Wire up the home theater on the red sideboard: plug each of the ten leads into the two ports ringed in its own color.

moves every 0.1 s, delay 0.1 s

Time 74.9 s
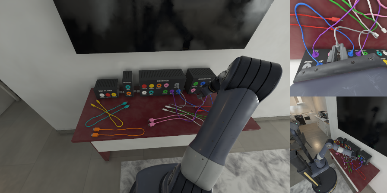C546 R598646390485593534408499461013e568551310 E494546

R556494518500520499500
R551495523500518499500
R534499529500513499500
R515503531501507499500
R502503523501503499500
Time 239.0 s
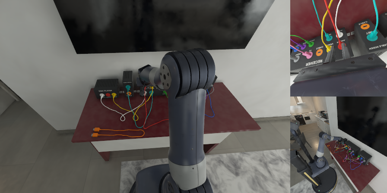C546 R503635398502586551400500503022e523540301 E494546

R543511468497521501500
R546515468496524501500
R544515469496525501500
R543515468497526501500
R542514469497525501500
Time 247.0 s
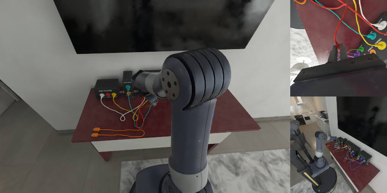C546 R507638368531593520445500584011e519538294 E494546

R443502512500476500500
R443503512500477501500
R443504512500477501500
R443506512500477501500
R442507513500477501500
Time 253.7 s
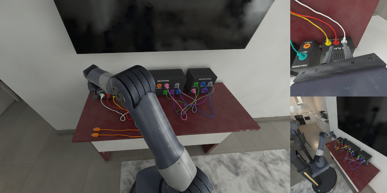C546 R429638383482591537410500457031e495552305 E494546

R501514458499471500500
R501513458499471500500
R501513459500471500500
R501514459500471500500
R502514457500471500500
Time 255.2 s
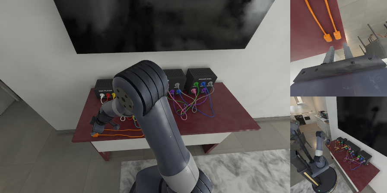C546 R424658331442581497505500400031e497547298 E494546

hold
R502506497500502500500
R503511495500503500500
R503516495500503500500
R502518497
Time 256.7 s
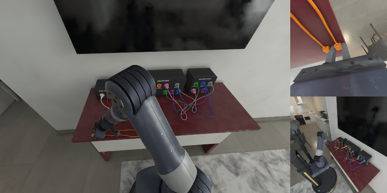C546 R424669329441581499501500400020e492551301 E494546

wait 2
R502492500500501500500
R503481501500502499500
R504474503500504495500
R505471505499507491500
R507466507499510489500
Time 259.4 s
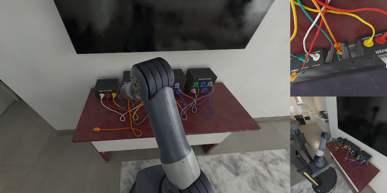C546 R469658400496581558400500493020e504554315 E494546

R500501506500500500500
R500501503
R500502501
hold
R501501500
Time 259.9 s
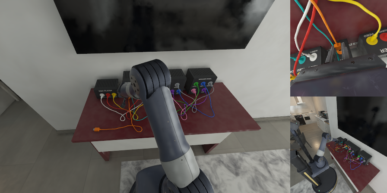C546 R469659403496581558400500493020e503555316 E494546

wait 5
R500501500
hold
hold
R501501499
hold
R501501500
R500501503
R500501505
R500501505
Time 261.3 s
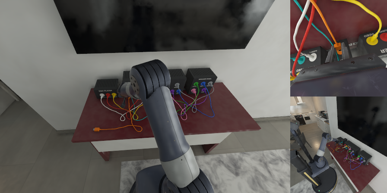C546 R469659404496581558400500493020e503556317 E494546

R501501505
R501501505
R501502506
R500501507
R500501508
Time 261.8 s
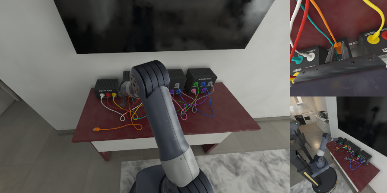C546 R469659406496582558400500493020e503557319 E494546

R500501510
R500501512
R500501513
R500501514
R500501512
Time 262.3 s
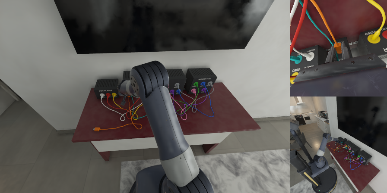C546 R468659408496582557400500493020e503558320 E494546

R500501511
hold
hold
R500501504
R501501499
R501501497
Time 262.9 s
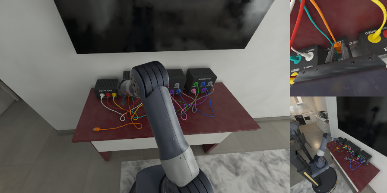C546 R468659407496581558400500493020e503558319 E494546

hold
hold
R501501498500500500511
hold
hold
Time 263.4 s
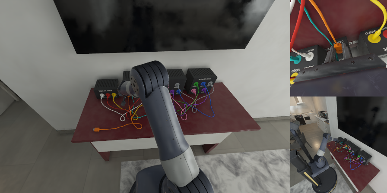C546 R468659407496581559400500493031e503557318 E494546

hold
R502500499
R502493494
R502483487
R502472479
R502464473499499500500
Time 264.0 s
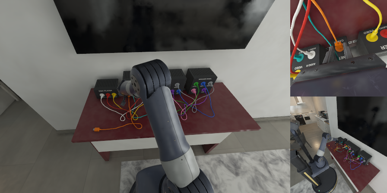C546 R469654403496581559400500493031e505552312 E494546

R501460469496492499500
R498463466492485499500
R489478463489480498500
R480496462488477496500
R474508464491475496500
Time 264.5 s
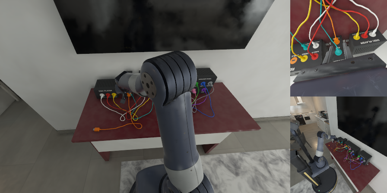C546 R466638385486588546405500470031e512541299 E494546

R471513465495473498500
R471514466497472499500
R472513466499472500500
R473512467500472500500
R473513467500472500500
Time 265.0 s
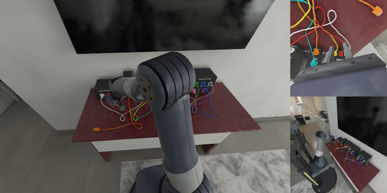C546 R450644366470591528432500427031e509541296 E494546

R472513466499472500500
R472514464499473500500
R469515461499473499500
R470516463500475498500
R473518473500481498500
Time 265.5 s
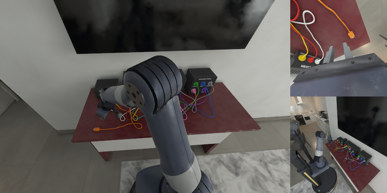C546 R434651346462592509477500403031e501544296 E494546

R476519485499487499500
R484516494
R492510499500498500500
R497505500
R499503501
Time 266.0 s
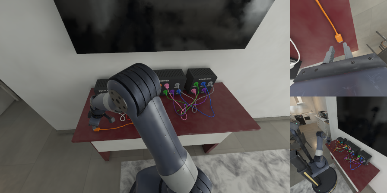C546 R424659341463593502494500400031e494549299 E494546

hold
hold
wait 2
R502505497500497501500
R503510495500495501500
R503515495500495500500
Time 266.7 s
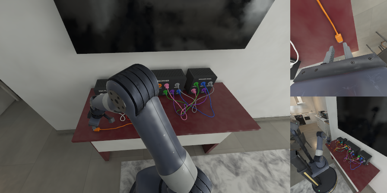C546 R424661340462593501497500400031e493550300 E494546

R502517496500496500500
R501517498
R501515499500499500500
R501511500
R501508500
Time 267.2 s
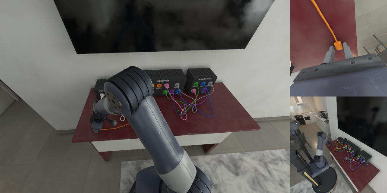C546 R425669339462593499502500400031e490554303 E494546

hold
hold
R501502499500500500469
hold
hold
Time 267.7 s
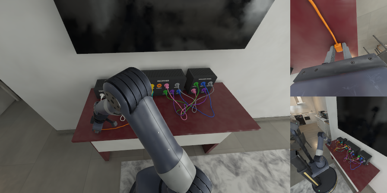C546 R425670339462593499501500400021e489554303 E494546

hold
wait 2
R503493502
R507483504500501500500
R516475509500505500500
R527475514500510500500
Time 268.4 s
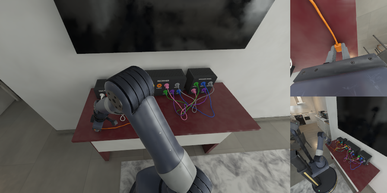C546 R427665340462593500500500400020e494550301 E494546

R538478520500514500500
R545485523500517500500
R549489525500519500500
R550491525500520500500
R549492524500520499500
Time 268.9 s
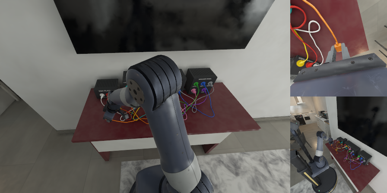C546 R449655352463592511470499405020e509542299 E494546

R549492524501521499500
R549492524501522500500
R549493523500523500500
R550494524500523500500
R549494524500523499500
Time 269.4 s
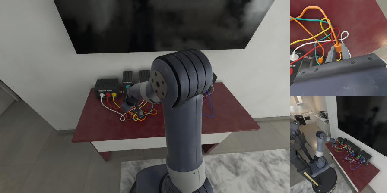C546 R475650365471592525434499425020e520539297 E494546

R550493524500523499500
R550493524501522500500
R550493525501522500500
R549494526500521499500
R549494527500520499500
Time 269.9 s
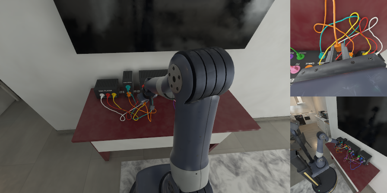C546 R502646379484592535409499458020e528538298 E494546

R547493528500519500500
R544493533500518500500
R539495537500516499500
R523500536500510499500
R509503532501506500500
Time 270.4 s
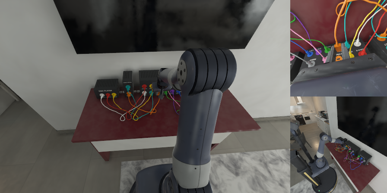C546 R525643397496593537400500490020e532543308 E494546

R502503523
R500501512
R499500505
R499501502
R500501501
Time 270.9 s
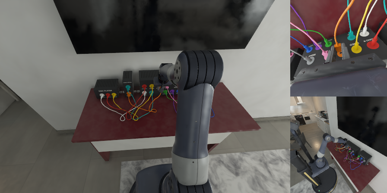C546 R526643406497592538400500494020e532546313 E494546

hold
hold
hold
hold
hold
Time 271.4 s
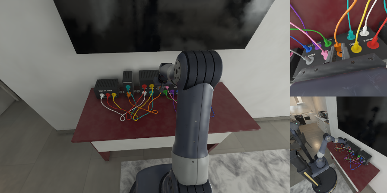C546 R526644406497592538400500493020e532546313 E494546

R500500500
R500500502
R500501503
R500501504
R500500505
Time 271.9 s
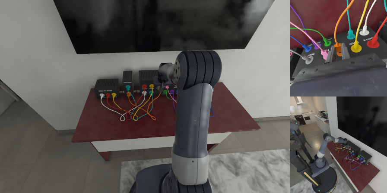C546 R526644408497592538400500493020e532547314 E494546

R500500505
R500500506
R500500506
R500500507
R500500509
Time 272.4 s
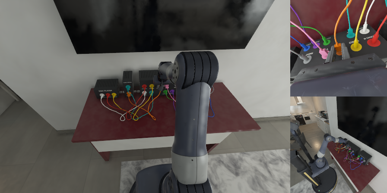C546 R526644410497593537400500493020e532548316 E494546

R500500510
R500500509
R500500511502500500500
hold
hold
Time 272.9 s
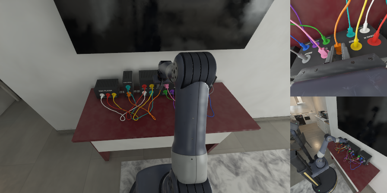C546 R525644412497593535400500493020e532549318 E494546

R500500504
R501500499503500500500
R501500497
hold
hold
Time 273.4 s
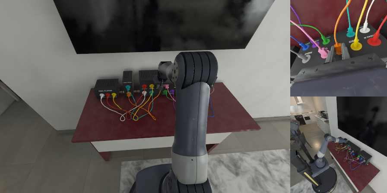C546 R526644410497593538400500493020e532548316 E494546

R501500498500500500520
hold
hold
hold
R500499498
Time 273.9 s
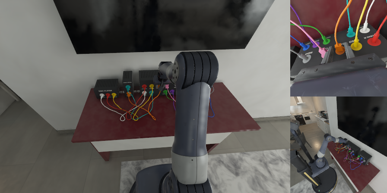C546 R526643410497593538400500493040e532548316 E494546

R500493494
R501485488
R502477478
R503474468
R503476458
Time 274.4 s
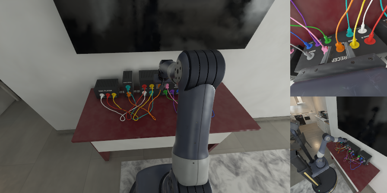C546 R526636403497592538400500493040e533541305 E494546

R503479450
R504482447
R504483447
R504487455
R503491464
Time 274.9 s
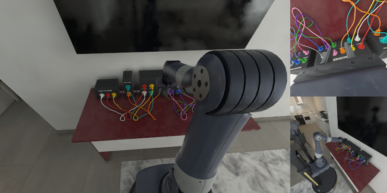C546 R528625377497592538400500493040e534532278 E494546

R502495476
R501497486
R501499493
hold
hold
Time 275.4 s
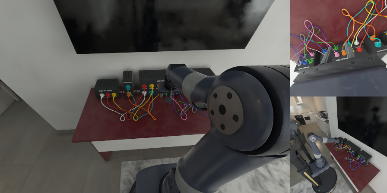C546 R529622367497592538400500493040e535531271 E494546

hold
hold
hold
hold
hold
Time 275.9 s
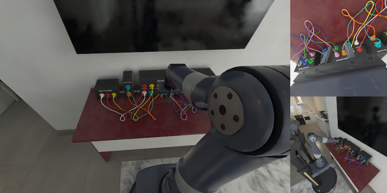C546 R529622367497593538400500493040e535531271 E494546

hold
hold
hold
hold
hold
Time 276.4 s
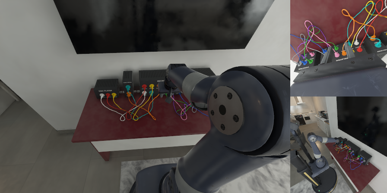C546 R529622367497593538400500493040e535531271 E494546

done
